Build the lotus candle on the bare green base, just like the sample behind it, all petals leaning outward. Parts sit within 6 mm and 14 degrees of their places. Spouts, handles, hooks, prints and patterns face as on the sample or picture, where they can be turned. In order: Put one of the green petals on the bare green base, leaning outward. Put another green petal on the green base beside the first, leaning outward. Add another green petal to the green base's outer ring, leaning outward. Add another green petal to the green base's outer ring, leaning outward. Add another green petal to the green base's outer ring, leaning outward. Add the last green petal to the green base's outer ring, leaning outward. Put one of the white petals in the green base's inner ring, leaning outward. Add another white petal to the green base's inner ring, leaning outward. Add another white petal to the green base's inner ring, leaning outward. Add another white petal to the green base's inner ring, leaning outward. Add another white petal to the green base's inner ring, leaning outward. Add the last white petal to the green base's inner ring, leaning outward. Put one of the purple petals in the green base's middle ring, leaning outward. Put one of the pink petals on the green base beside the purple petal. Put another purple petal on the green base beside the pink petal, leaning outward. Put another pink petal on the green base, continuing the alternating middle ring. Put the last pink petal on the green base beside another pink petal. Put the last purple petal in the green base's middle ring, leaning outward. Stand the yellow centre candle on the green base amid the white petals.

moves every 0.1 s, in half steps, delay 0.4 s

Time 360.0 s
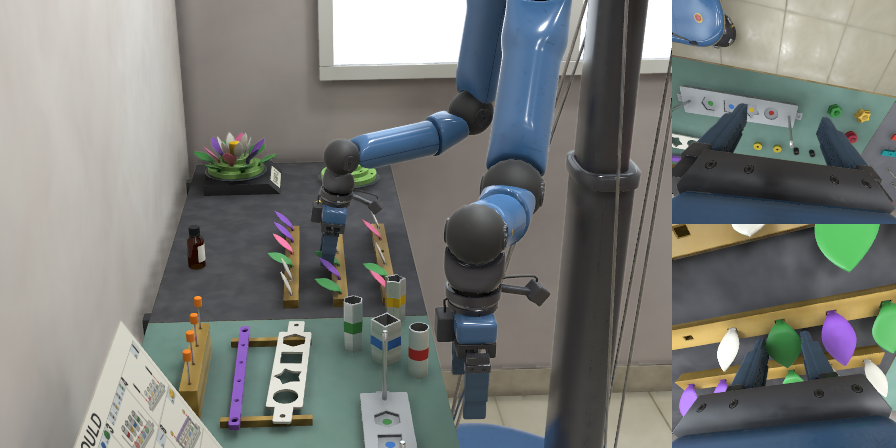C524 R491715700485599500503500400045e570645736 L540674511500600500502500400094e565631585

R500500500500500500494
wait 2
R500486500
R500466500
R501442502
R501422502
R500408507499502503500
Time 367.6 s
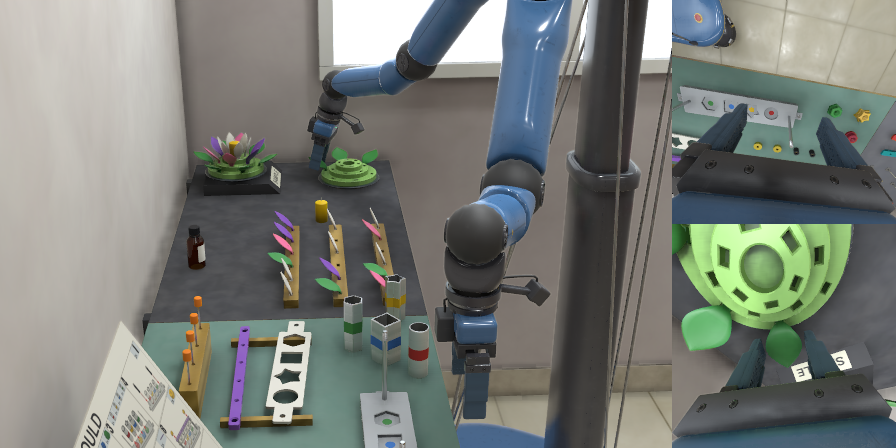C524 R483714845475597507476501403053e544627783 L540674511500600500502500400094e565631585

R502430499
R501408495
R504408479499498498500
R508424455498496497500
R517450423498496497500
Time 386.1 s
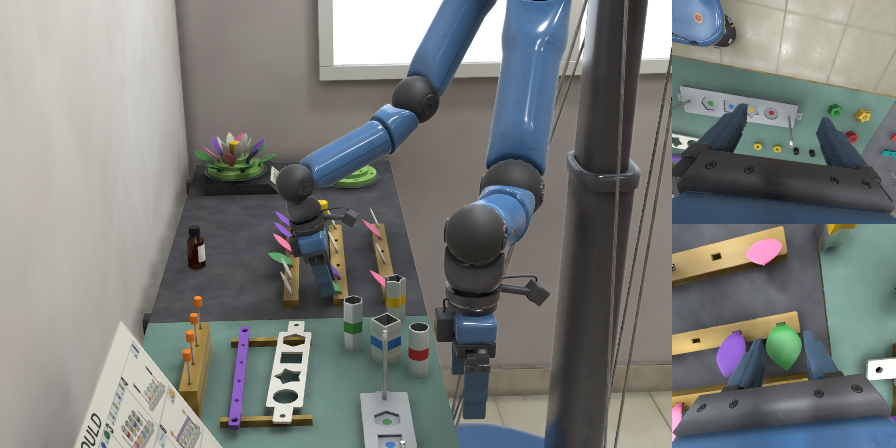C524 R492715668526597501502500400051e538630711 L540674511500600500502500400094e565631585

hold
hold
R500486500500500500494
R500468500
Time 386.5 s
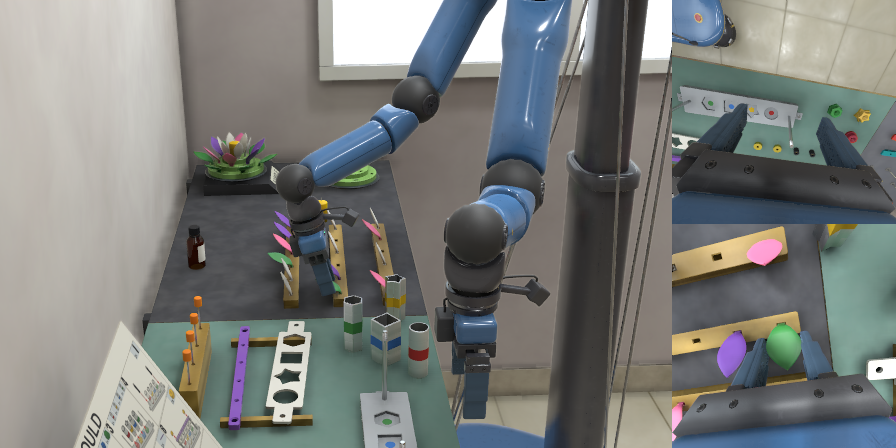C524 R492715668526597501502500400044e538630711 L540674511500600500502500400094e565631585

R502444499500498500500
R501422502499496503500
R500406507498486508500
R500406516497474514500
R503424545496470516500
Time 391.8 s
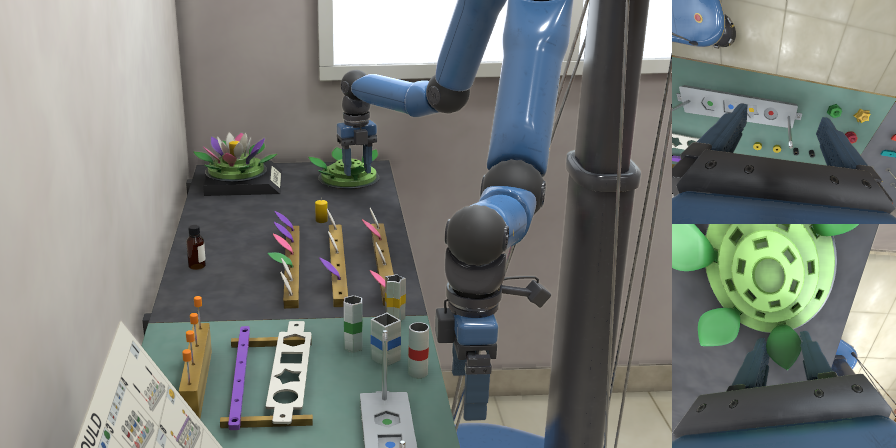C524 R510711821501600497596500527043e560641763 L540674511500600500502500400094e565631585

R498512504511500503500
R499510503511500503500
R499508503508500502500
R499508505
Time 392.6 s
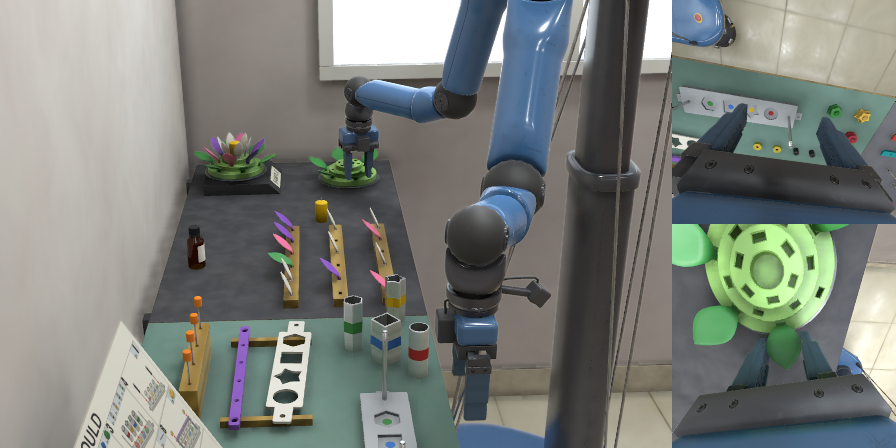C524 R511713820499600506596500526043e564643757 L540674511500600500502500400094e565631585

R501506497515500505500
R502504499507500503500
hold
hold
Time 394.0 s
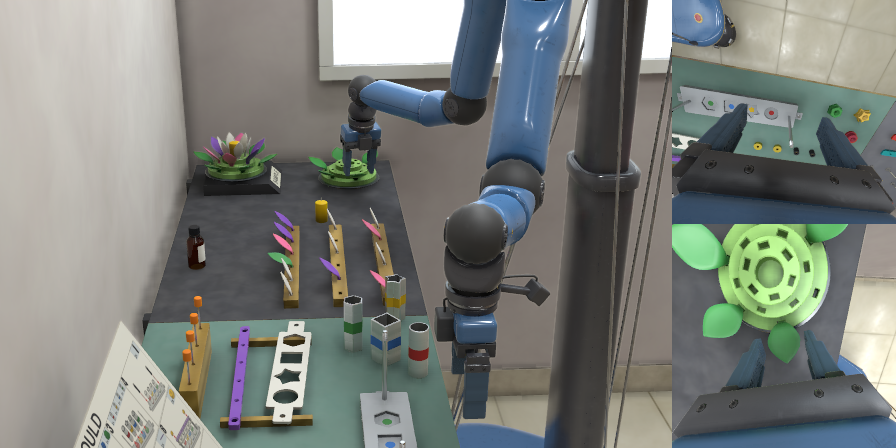C524 R511708819495598517596500526056e569644751 L540674511500600500502500400094e565631585

R453466414503540505500
R447486399501544506500
R445496391499546505500
R445500391499546505500
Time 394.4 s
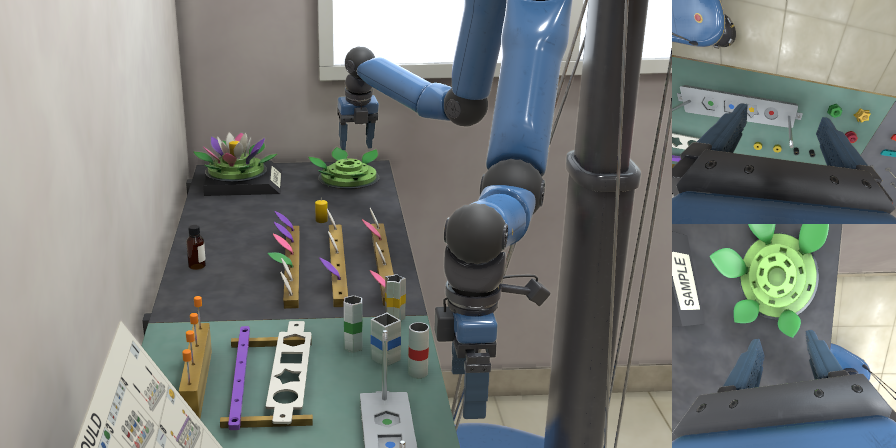C524 R508690814496598519599501516057e569645750 L540674511500600500502500400094e565631585

R446502390497546507500
R450502388496548505500
R452500387496548505500
R453500386493546504500
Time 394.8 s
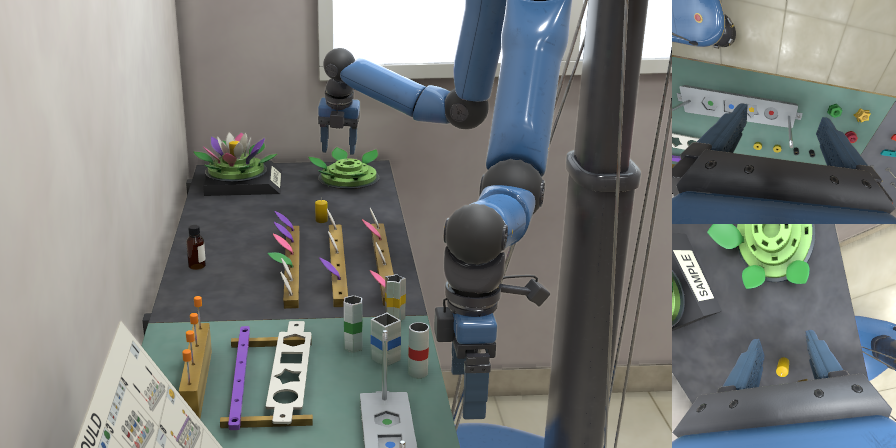C524 R497686792499598522598505482057e569645746 L540674511500600500502500400094e565631585

R456502382492546502500
R457502381493546500500
R460500382493546500500
R462500381493546497500
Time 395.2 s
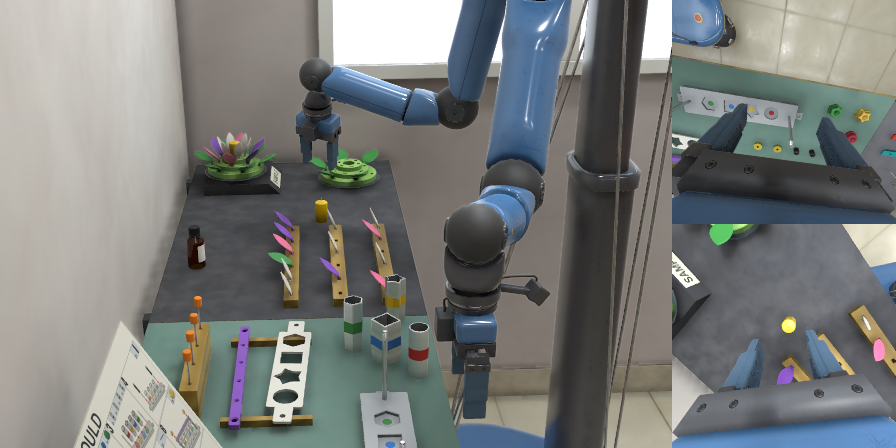C524 R486686767502598520585508449057e563644744 L540674511500600500502500400094e565631585

R465500379493546497500
R468500379493548497500
R468502379495548496500
R469512381496546493500
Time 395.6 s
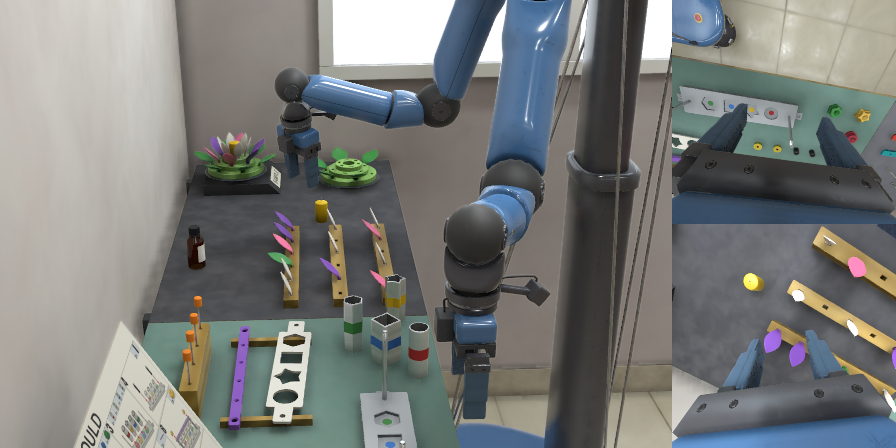C524 R477687741508599514562506422057e552642739 L540674511500600500502500400094e565631585

R474526390496544493500
R483546420497538495500
R489560451498532497500
R494558478499520498500
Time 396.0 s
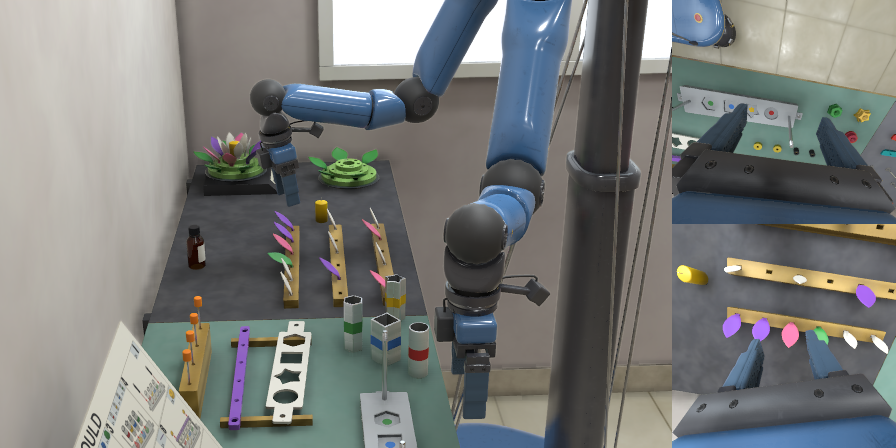C524 R470687715515599507531502405057e540636732 L540674511500600500502500400094e565631585

R497544495500508500500
R500524500
R500506500498502501500
hold
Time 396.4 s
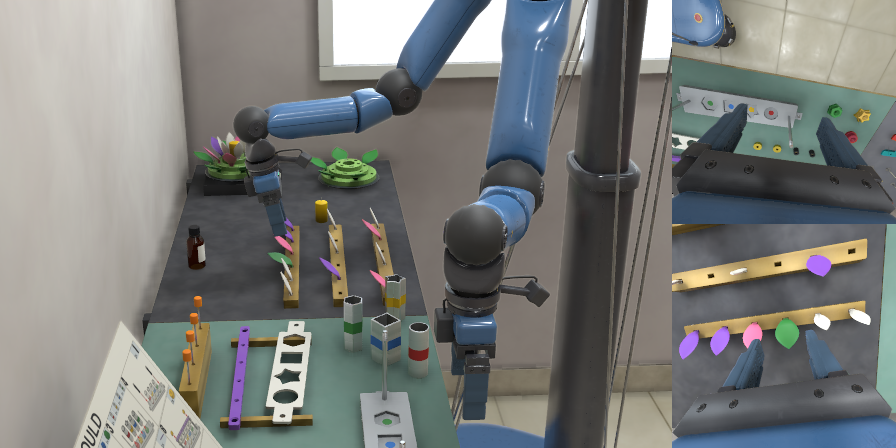C524 R467698699521598502505501400057e530630724 L540674511500600500502500400094e565631585

hold
R500516500
R498534501500498500500
R498548501
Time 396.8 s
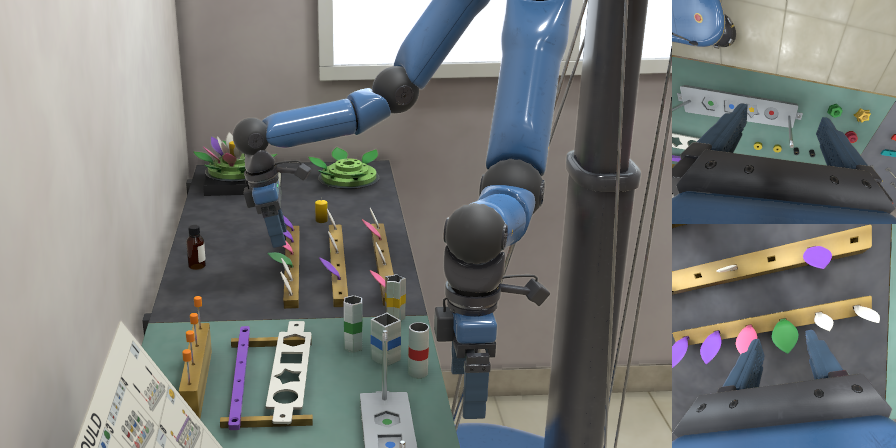C524 R466702699521598501503500400057e528628724 L540674511500600500502500400094e565631585

R500552500
R500540500
R500524500
R500510500
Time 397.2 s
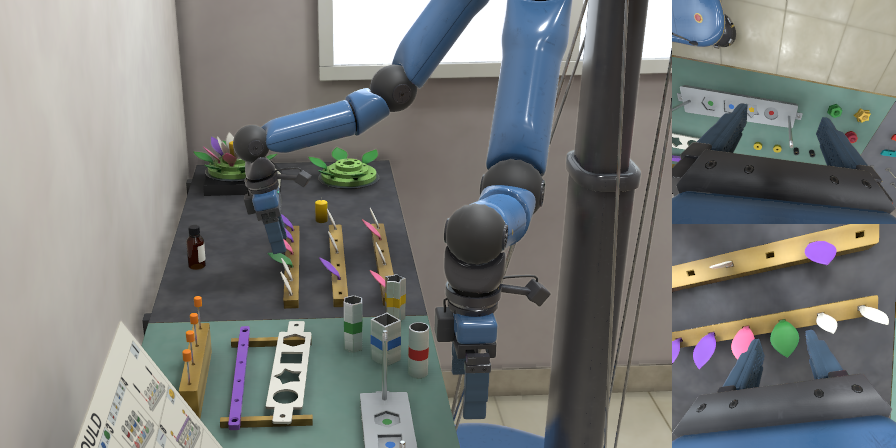C524 R466707699521598501503500400057e527627723 L540674511500600500502500400094e565631585

hold
hold
R500500500498500501494
hold
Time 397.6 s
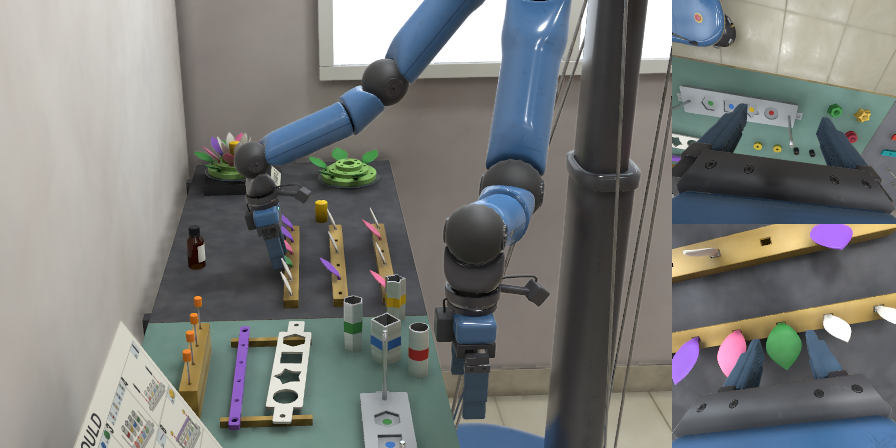C524 R466715699521598501503500400057e523624722 L540674511500600500502500400094e565631585

hold
hold
hold
R501498502500500500493
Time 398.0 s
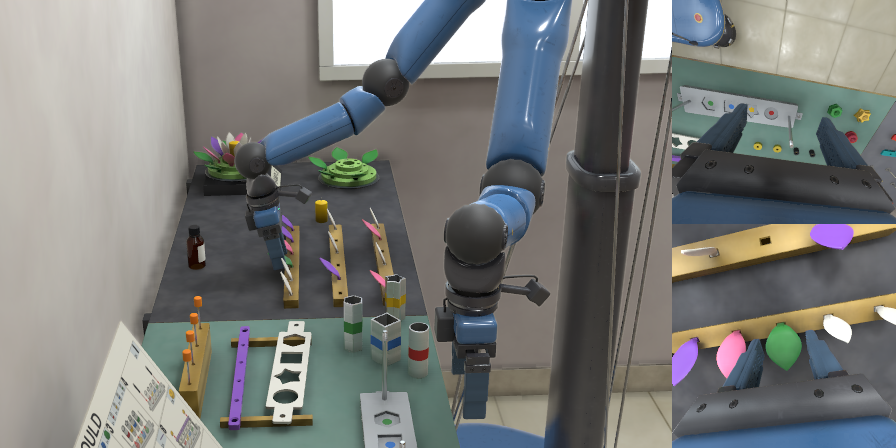C524 R466715699520598500503500400057e523624722 L540674511500600500502500400094e565631585

hold
R500500500
R500500500500500500494
hold
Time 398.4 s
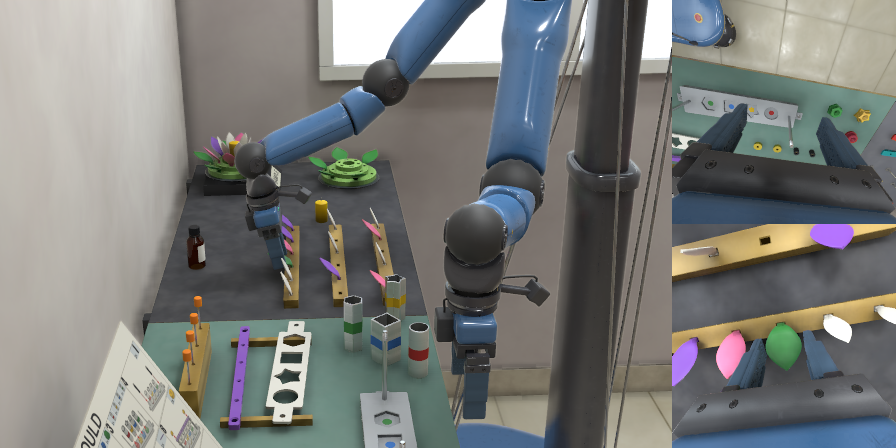C524 R466715699520598500503500400045e523624722 L540674511500600500502500400094e565631585

hold
R500500500
R500500500500500500494
hold
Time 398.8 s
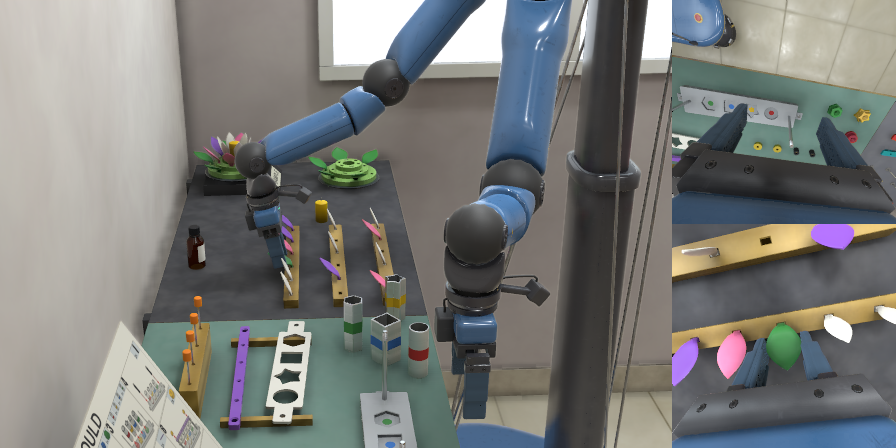C524 R466715699520598500503500400043e523624722 L540674511500600500502500400094e565631585

hold
R500484500
R500466500
R500440500500504500500
R501418502501510502500
R504406507501528502500
R509406515501548502500
R519424544502560503500
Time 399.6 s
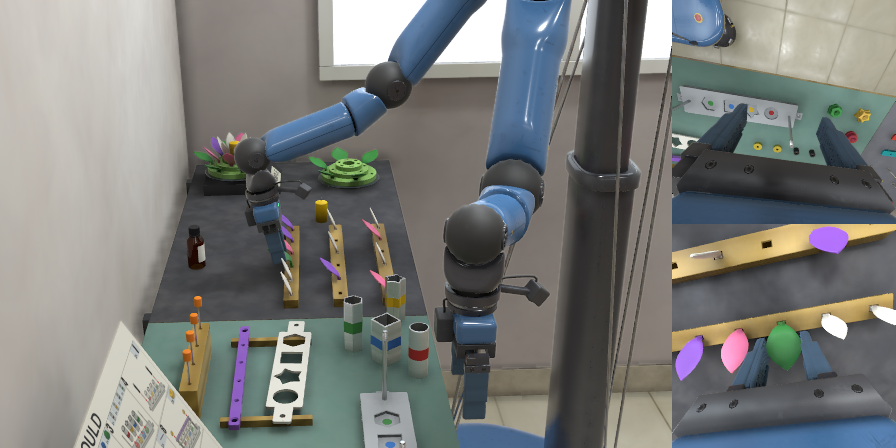C524 R466712699520598500503500400043e525626723 L540674511500600500502500400094e565631585

R530450575503564505500
R540474599503570505500
R547492614503576505500
R549500618505576504500
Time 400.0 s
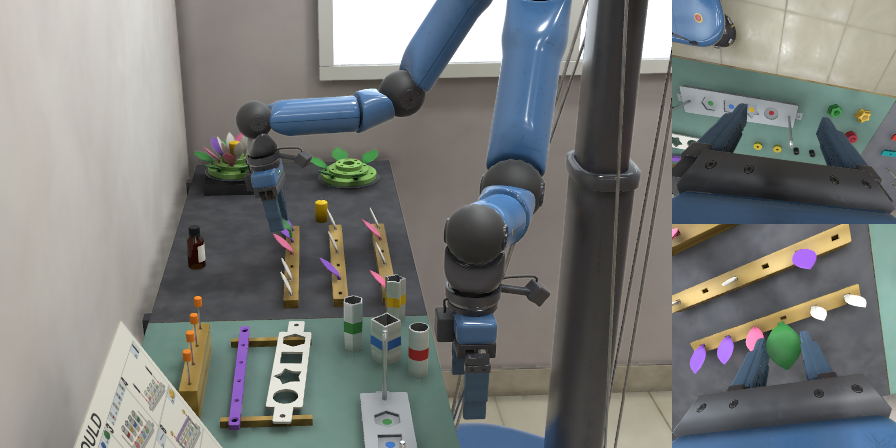C524 R467692701518598497482500402043e533632726 L540674511500600500502500400094e565631585

R549500618507576503500
R548502620507576503500
R548502620508576502500
R548502620510578501500
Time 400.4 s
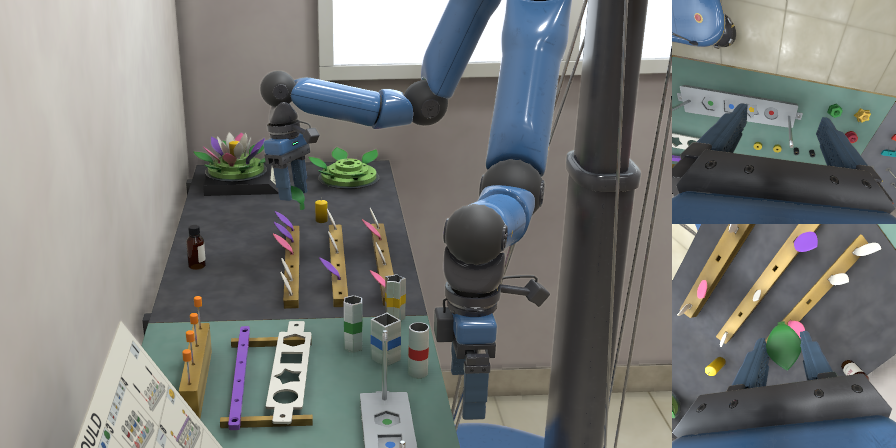C524 R475685721510599491435499424043e547640736 L540674511500600500502500400094e565631585

R548502620509578499500
R548502620509576499500
R551502621508576498500
R551500621508576498500
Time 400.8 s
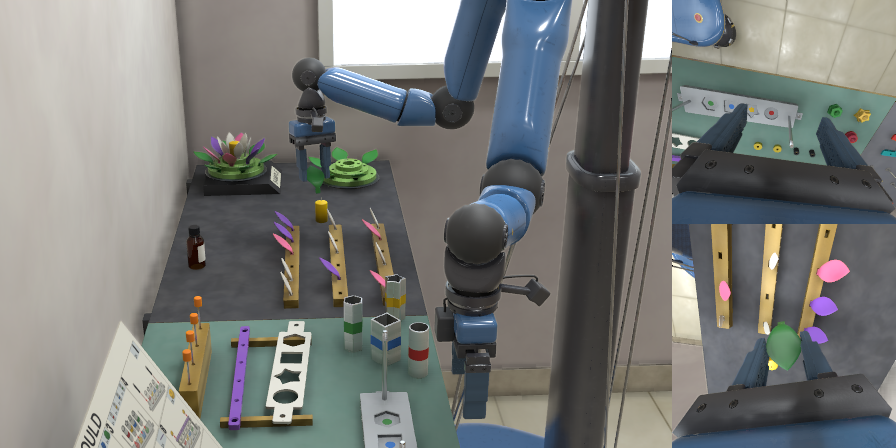C524 R486685747502600492404500471043e562644743 L540674511500600500502500400094e565631585

R551500621509576495500
R551502621509576495500
R551502621508576493500
R553500620506576494500
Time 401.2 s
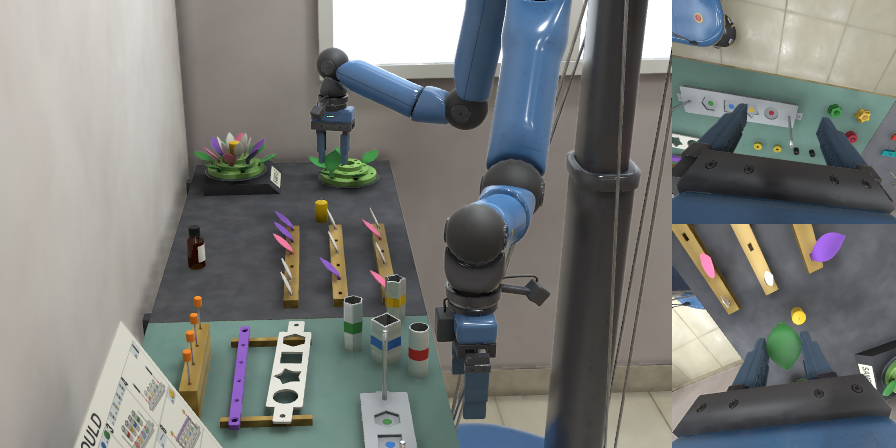C524 R496685773499600497404500529043e569645745 L540674511500600500502500400094e565631585

R554500622505576492500
R553504620505576492500
R551510617504576491500
R545530599502570492500
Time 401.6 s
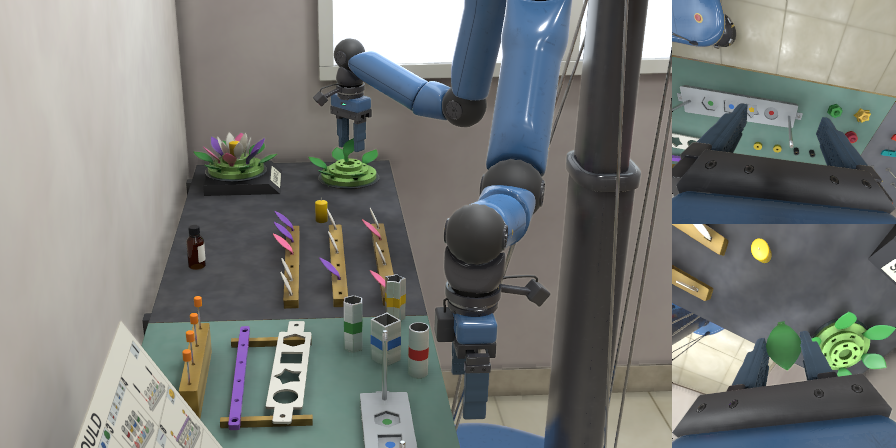C524 R508685799502600501436500577043e567644750 L540674511500600500502500400094e565631585

R534552577501560495500
R520570546502542496500
R508576518502526496500
R502564503502512499500
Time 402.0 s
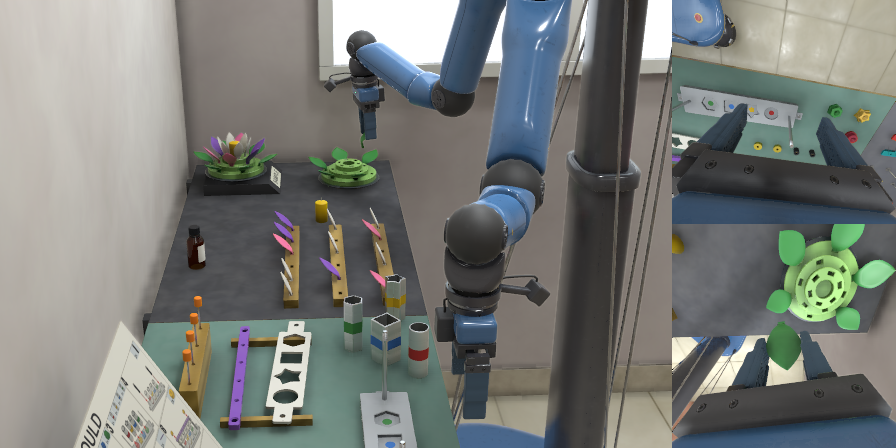C524 R519686824508600500488501599043e562642762 L540674511500600500502500400094e565631585

R500542500
R500520500
hold
hold
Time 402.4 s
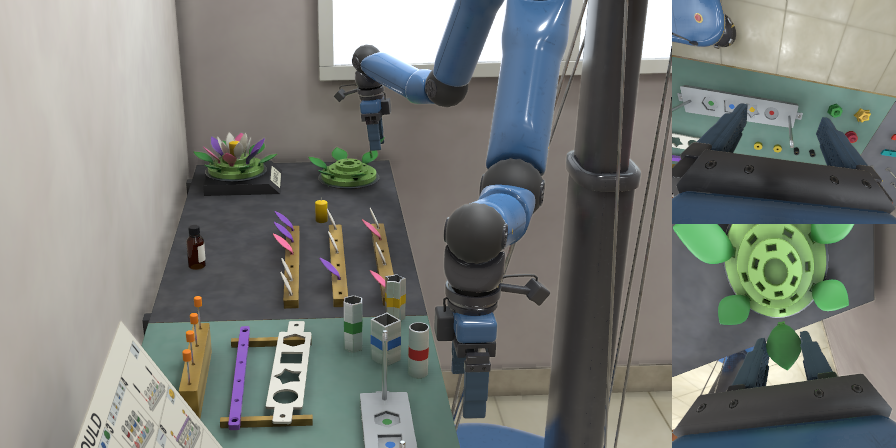C524 R524700835512599497522500598043e560639769 L540674511500600500502500400094e565631585

R501504502
R501508502503500501500
R501510502
R500512500
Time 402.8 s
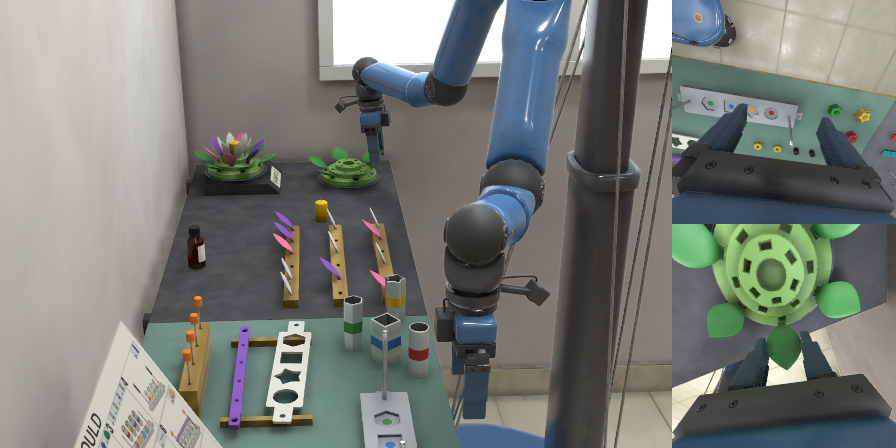C524 R524706835511599498523500597043e560639770 L540674511500600500502500400094e565631585

R500512500
R500512500
R500510500
R500508500
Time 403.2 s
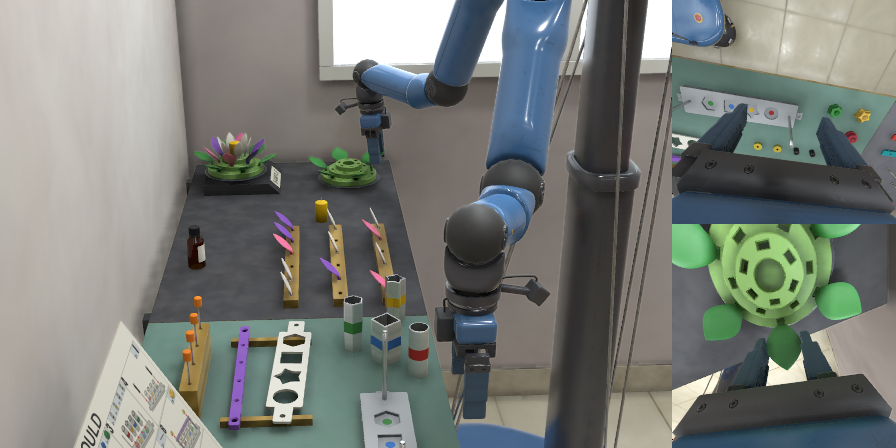C524 R524708835511599499523499597043e560639769 L540674511500600500502500400094e565631585

R500508500
R500510500
R501512502
R501512502
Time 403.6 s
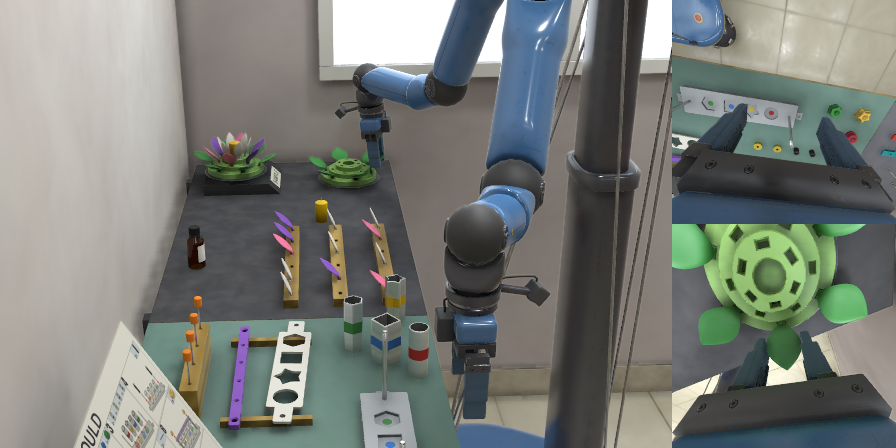C524 R524710835511599499523499597043e560639770 L540674511500600500502500400094e565631585

R501514502499500503500
R500516500
R498518501
R498518501501500502500
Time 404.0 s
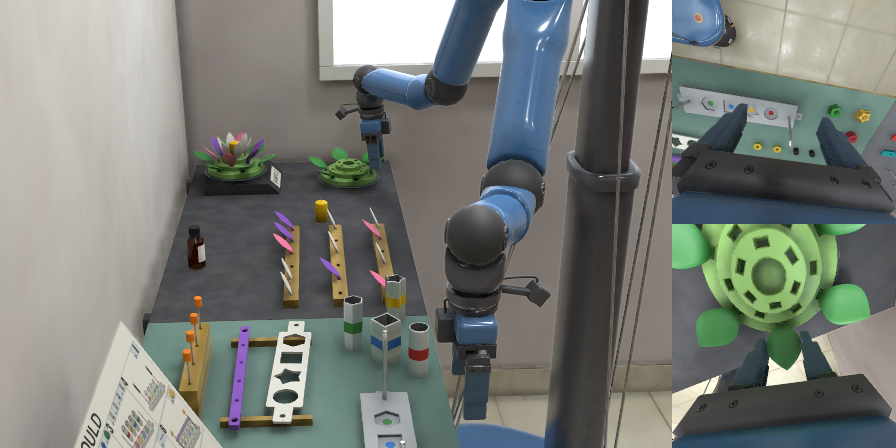C524 R524711835511599499523499597043e560639770 L540674511500600500502500400094e565631585

R498516501501500506500
R498514501503500510500
R498510501503500512500
R498508501503500512500
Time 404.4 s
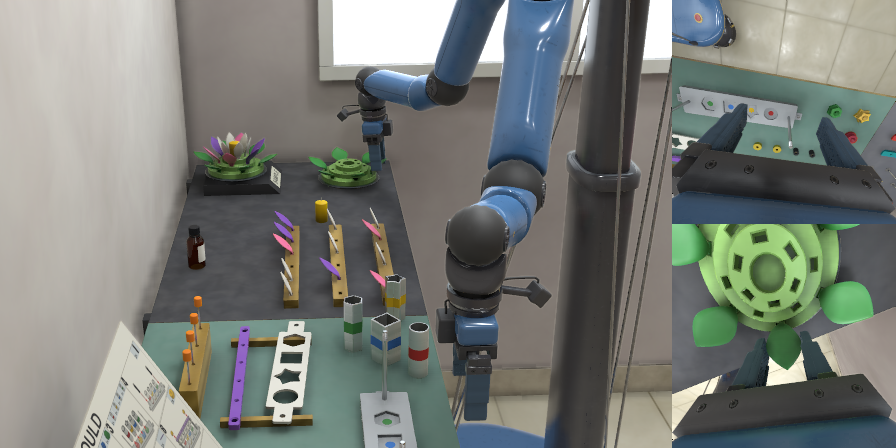C524 R525712835510600499523499597043e560639770 L540674511500600500502500400094e565631585

hold
hold
hold
R500506500503500510500
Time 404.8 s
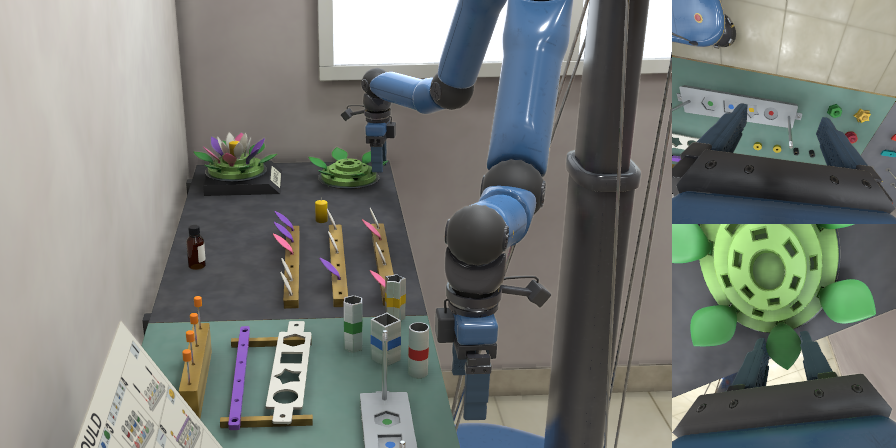C524 R525713835502600500523499597043e563640768 L540674511500600500502500400094e565631585

R504506500504500519510
R504504500504500514500
R503502501501500506500
hold
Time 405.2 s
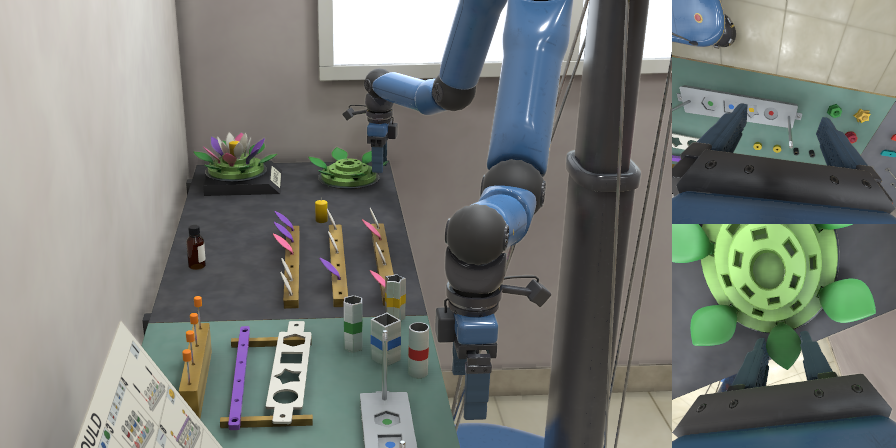C524 R525713835500600501523499597043e564641766 L540674511500600500502500400094e565631585

hold
R500500500
hold
hold
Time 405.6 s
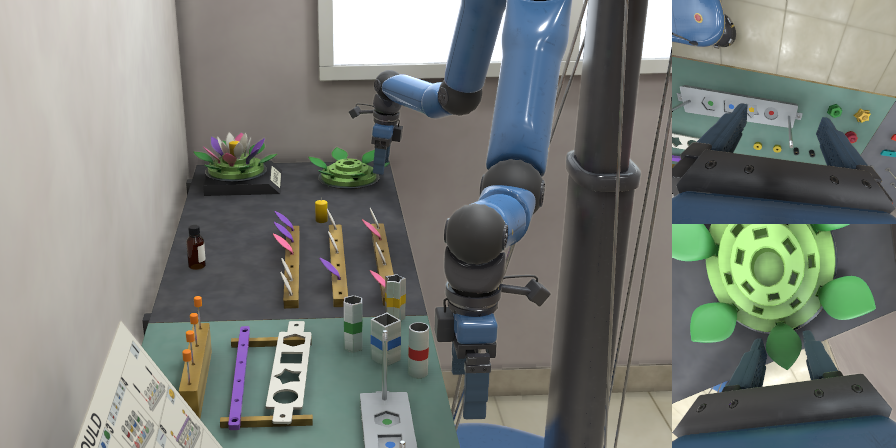C524 R526714835491600503524499597053e567642763 L540674511500600500502500400094e565631585

hold
R500484500
R500462500501500502494
R500434500
R501414497500498500500
R496412486499480498494
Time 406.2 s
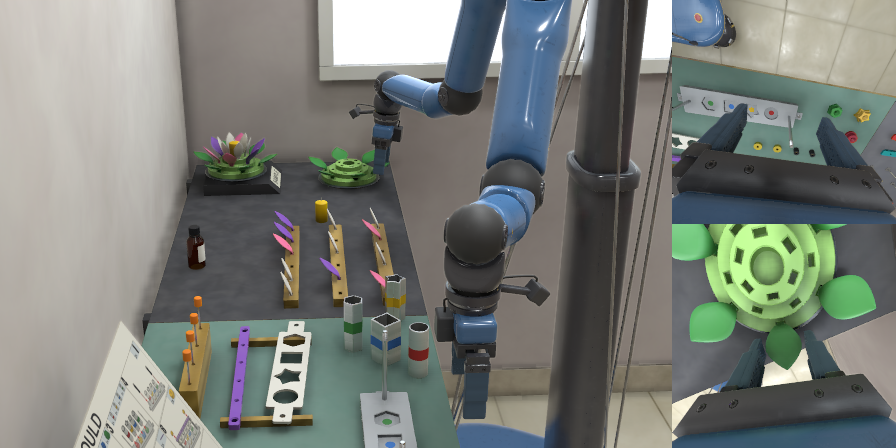C524 R526714835491600503524499597053e567642763 L540674511500600500502500400094e565631585

R490422471498458497500
R479444449500436496496
R472464429500420496500
R467482417500414496500
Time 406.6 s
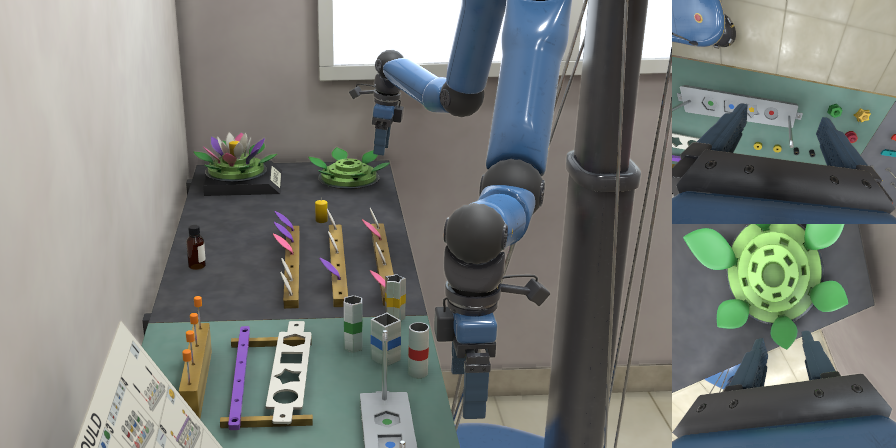C524 R526698834490599504521498598042e568643761 L540674511500600500502500400094e565631585

R466494415501412497500
R468500414501412497500
R468500414501414497500
R467500417501414497500
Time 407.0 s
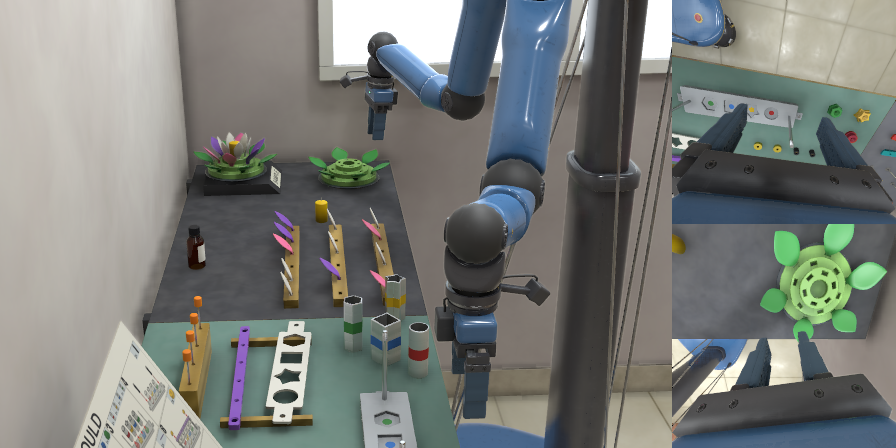C524 R521687822493600500471498596038e568643757 L540674511500600500502500400094e565631585

R468500419502414499500
R467502417502414499500
R465500418503414501500
R467500417503416501500
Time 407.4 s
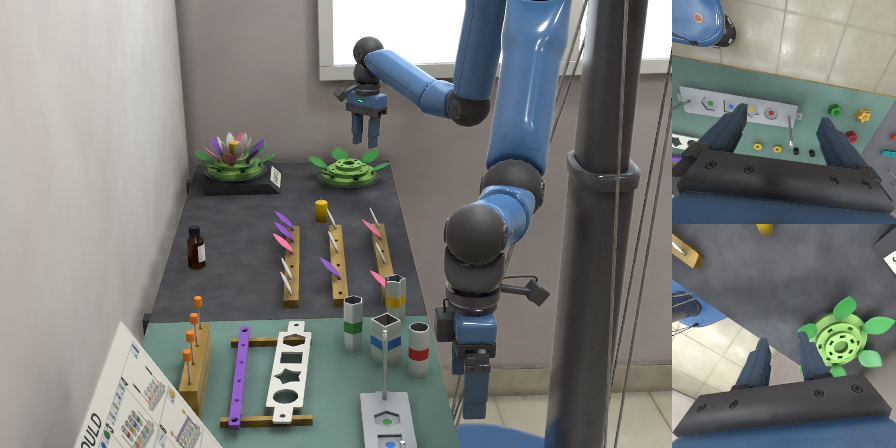C524 R514687803496600497417498556038e570645750 L540674511500600500502500400094e565631585

R467500417503416501500
R465500418503414501500
R465500418501414502500
R465502418501414502500
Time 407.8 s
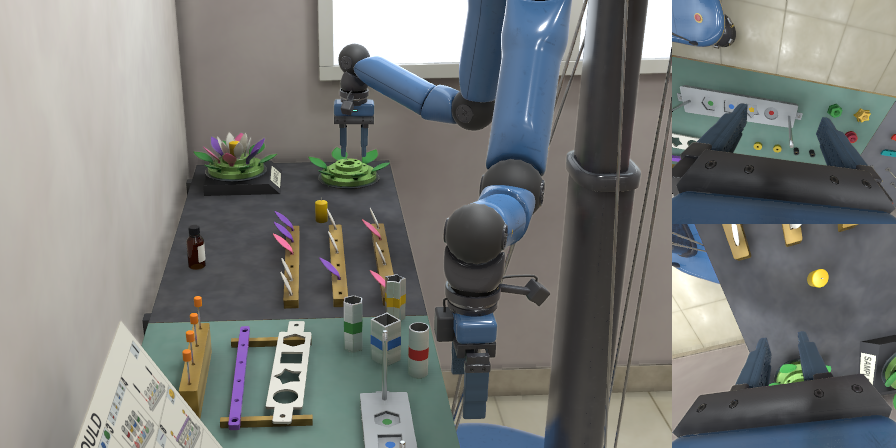C524 R506687785499600498400499494038e573645745 L540674511500600500502500400094e565631585

R464506419502414503500
R466518423500416504500
R470534430499418503500
R479548452499428503500
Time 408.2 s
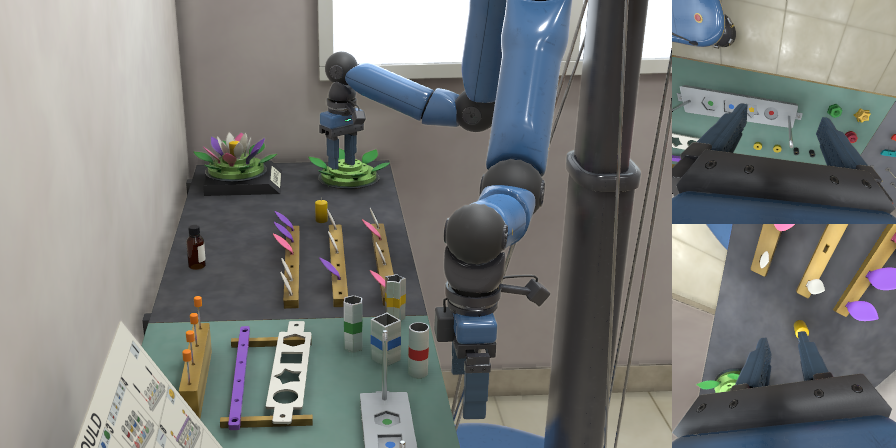C524 R499687766499600500425499434038e574645742 L540674511500600500502500400094e565631585

R489554474498442504500
R496550489498464504500
R499538498499484503500
R501518502
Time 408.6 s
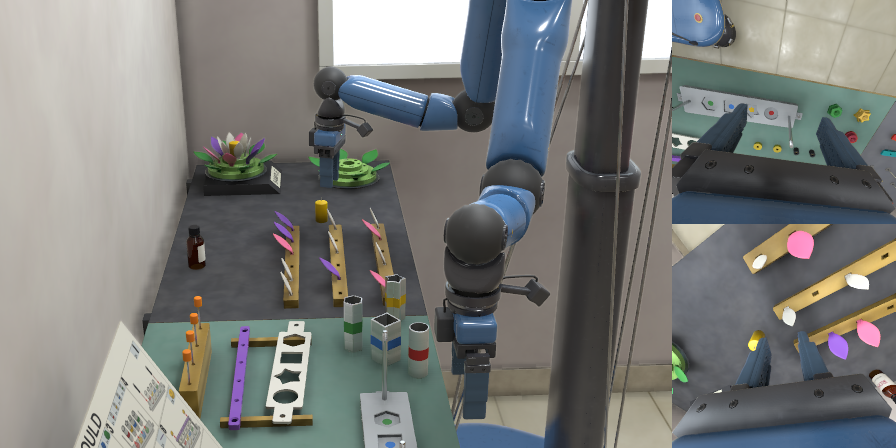C524 R492692750497600500479499402038e572645741 L540674511500600500502500400094e565631585

R501504502500498500500
R500500500
hold
hold
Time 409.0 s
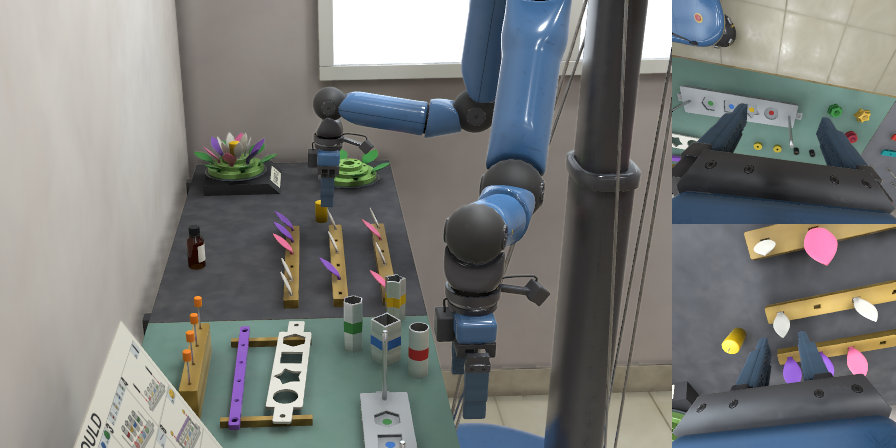C524 R491702748495600498503498400038e573645741 L540674511500600500502500400094e565631585

hold
R501514502
R501530502503502501500
R500540500
R500542500
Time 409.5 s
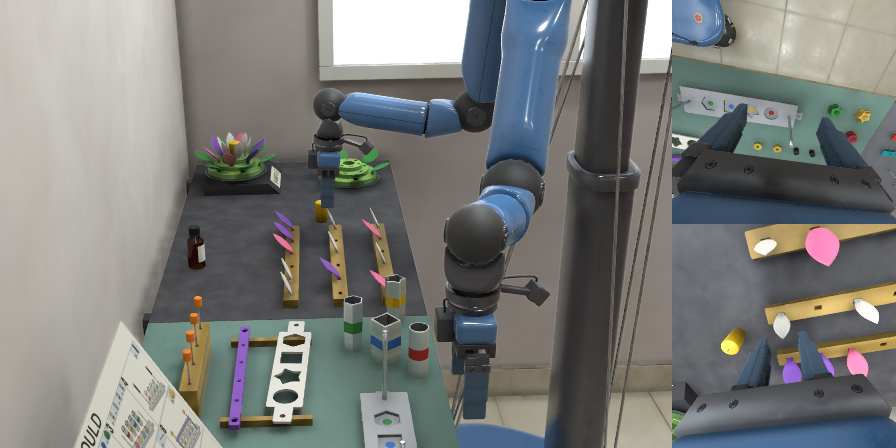C524 R491702748495600498504498400038e573645741 L540674511500600500502500400094e565631585

R500532500
R500522500
hold
hold
